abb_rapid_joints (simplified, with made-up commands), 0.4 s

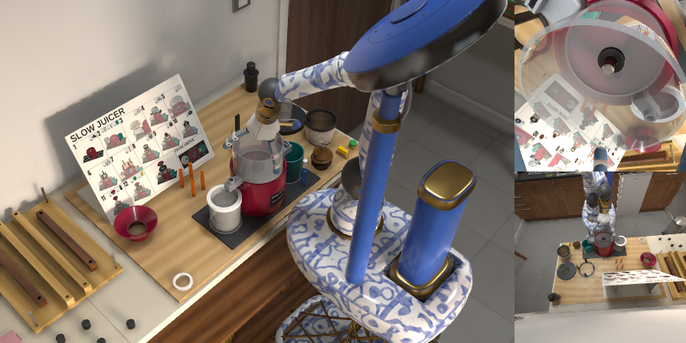R joints -36 -11 -16 134 -15 44 -79, 375 70 233, 25 -5 -97, -32 94 -13, 142, tips 0 -93 140, 80 46 140, -80 46 141. Torso joints 589. Base. Camera -516 971 1433, 49 -50 -72, -71 -71 0
MoveAbsJ [-36.1,-10.5,-16.0,134.2,-15.4,44.3,-79.4], v10, fine, tool0;
g_MoveTo 142.1;
Set_thumb [0.0,-93.0,140.1];
Set_index [80.1,46.3,140.3];
Set_middle [-79.8,46.4,140.5];
Set_torso [589.1];
Set_base [0.0,0.0,0.0];

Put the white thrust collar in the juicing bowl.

MoveAbsJ [-36.3,-13.1,-15.4,130.3,-14.9,50.6,-80.3], v80, fine, tool0;
Set_thumb [0.0,-92.7,140.2];
Set_index [81.1,46.7,139.5];
Set_middle [-80.6,46.9,139.8];
